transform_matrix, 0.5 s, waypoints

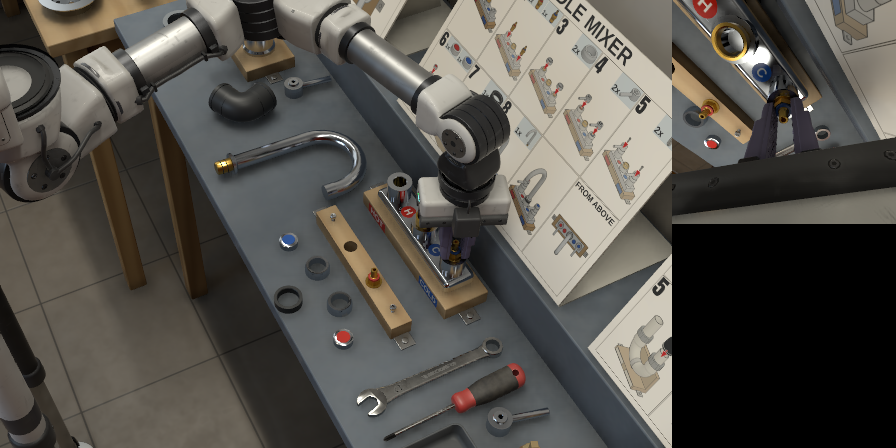R 714 -256 92, 0 0 -100, 92 -40 0, 16. Base. Camera 215 -896 1108, 28 57 -77, 90 -45 0
matrix: 0.398 0.917 -0.002 0.714 0.917 -0.398 -0.001 -0.256 -0.002 -0.002 -1.000 0.092; gripper: 0.016
base: 0.000 0.000 0.000

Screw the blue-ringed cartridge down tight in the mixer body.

matrix: 0.998 0.071 0.001 0.716 0.071 -0.997 0.005 -0.254 0.001 -0.005 -1.000 0.078; gripper: 0.000
base: -0.001 0.000 0.001
